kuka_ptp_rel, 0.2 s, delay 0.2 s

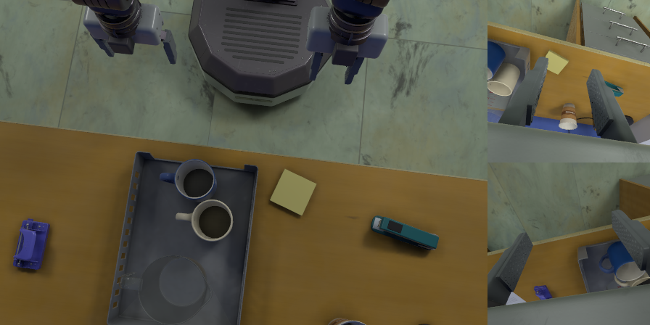R joints 14 1 -3 98 4 -111 -1, 475 -202 944, 0 0 -100, 0 100 0, 104. L joints 12 2 -15 107 3 -105 12, 493 138 980, 23 1 -97, 0 100 1, 49. Torso joints 930. Camera 782 22 1695, -17 -2 -99, -12 99 0

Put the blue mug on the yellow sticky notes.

R: PTP_REL {A1 -0.95, A2 0.68, A3 3.85, A4 1.01, A5 -0.13, A6 -0.20, A7 -3.76}
L: PTP_REL {A1 6.15, A2 3.82, A3 -13.67, A4 -1.00, A5 0.47, A6 3.95, A7 13.62}
L: GRIP(24.4)
